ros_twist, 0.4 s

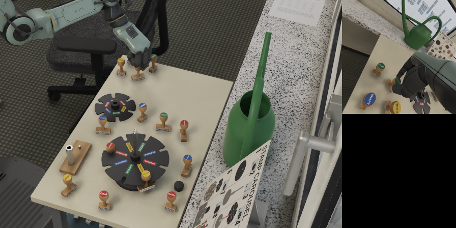R 387 470 800, 0 0 -100, 99 -17 0, 11, tips 20 34 149, 21 77 150, 8 52 90, -13 48 79. Camera 1156 -827 2032, -31 64 -70, 88 47 4

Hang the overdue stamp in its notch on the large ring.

twist: {linear: {x: -0.001, y: -0.002, z: -0.001}, angular: {x: 0.00, y: 0.01, z: 0.00}}
gripper: {position: 0.000}
thumb: {thumb_x: 0.000, thumb_y: 0.005, thumb_z: -0.003}
index: {index_x: 0.003, index_y: -0.017, index_z: -0.006}
middle: {middle_x: 0.000, middle_y: 0.001, middle_z: -0.007}
ring: {ring_x: 0.000, ring_y: 0.000, ring_z: -0.006}
